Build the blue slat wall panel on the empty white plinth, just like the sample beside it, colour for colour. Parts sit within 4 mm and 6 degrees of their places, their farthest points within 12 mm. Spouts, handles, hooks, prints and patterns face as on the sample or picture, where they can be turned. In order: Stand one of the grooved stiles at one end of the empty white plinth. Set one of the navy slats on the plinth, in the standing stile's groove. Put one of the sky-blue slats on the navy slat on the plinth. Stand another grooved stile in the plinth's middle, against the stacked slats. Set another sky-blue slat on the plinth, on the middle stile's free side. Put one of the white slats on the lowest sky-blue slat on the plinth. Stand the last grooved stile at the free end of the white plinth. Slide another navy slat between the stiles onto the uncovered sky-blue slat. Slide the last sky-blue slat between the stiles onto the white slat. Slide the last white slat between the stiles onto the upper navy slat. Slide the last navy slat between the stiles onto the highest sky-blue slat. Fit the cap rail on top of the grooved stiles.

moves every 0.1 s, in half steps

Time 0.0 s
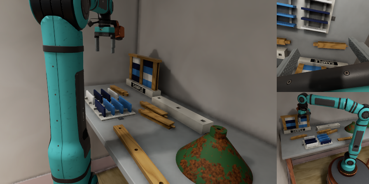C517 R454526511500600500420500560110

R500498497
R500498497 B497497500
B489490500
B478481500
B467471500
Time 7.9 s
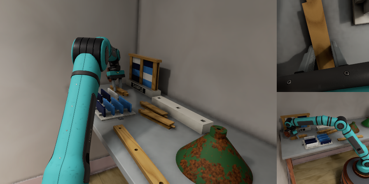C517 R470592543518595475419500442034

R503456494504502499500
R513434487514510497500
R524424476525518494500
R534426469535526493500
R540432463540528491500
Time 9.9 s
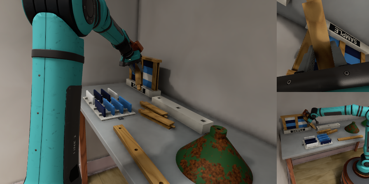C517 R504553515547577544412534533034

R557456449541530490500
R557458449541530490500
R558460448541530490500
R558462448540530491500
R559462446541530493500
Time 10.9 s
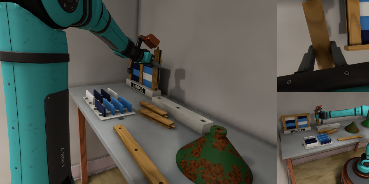C517 R528540495575541552440510579034

R549528456535528493500
R532546470525520494500
R517550483516512496500
R506538492
hold
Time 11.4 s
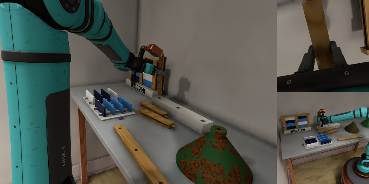C517 R533549490582531548449500586034

hold
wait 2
R500508497
R500518497501502501500
R500522497
R500520497
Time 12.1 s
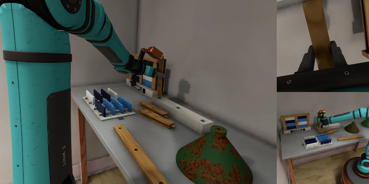C517 R533551490582531548450500586034

R500516497
R500512497
R500508497
hold
hold
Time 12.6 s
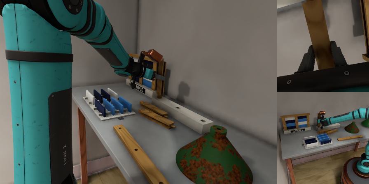C517 R533554490582531548450499587034

hold
R500508497
R500518497
R500528497
R500532497
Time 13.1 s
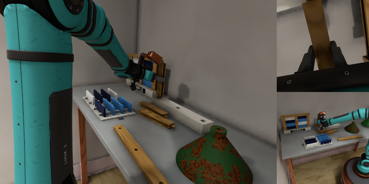C517 R533557490582531548450499586034

R501534499497500503500
R501532499
R501524499
hold
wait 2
R500506497
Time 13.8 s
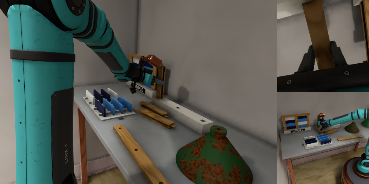C517 R533560490582531548450500586034

R500502497499500501526
R500500497
hold
hold
hold
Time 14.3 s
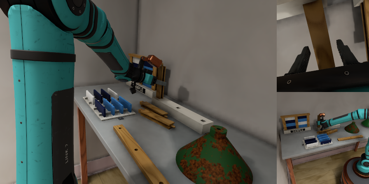C517 R533561490582532548450500586060

hold
R484492487
R467486479
R443480472497490500500
R428480473492480503500
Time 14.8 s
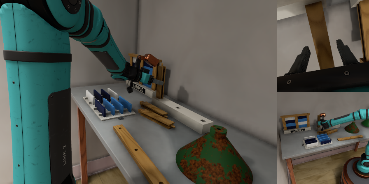C517 R528559487581532549448501585060

R424484480486468503500
R425492487482460504466
R431498496480456506500
R432502500480454506500
R429504503479454507500
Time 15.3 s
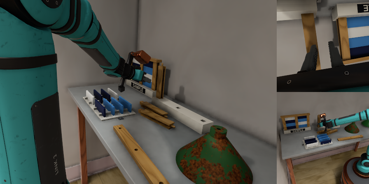C517 R513558486564541565427509567026

R428506504480454506500
R431506504480456506500
R432508506482458507500
R438506506483460506500
R443506506486464506500
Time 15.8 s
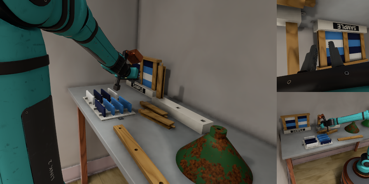C517 R499560487542553574410513542026

R451506504487466504500
R453506504487470504500
R456506504487472504500
R458506503487472504500
R458508503487472504500
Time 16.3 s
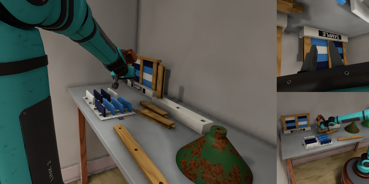C517 R490562488525561575403513521026

R455508503487470504500
R451510504486470503500
R448512504486466503500
R441514506484462504500
R438516506483458506500
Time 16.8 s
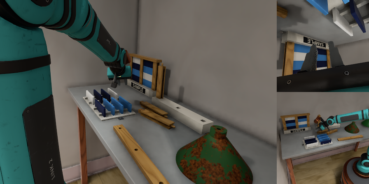C517 R480565490507569572401512498026

R434518507480456506500
R434518507480454506500
R432520509480454506500
R434522507480454506500
R436524510480456506500
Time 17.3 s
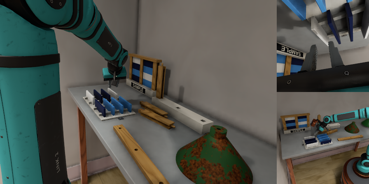C517 R467569492484578561406507466026

R442530510482458507500
R452534514486468506500
R465534516490478504500
R477524511
hold
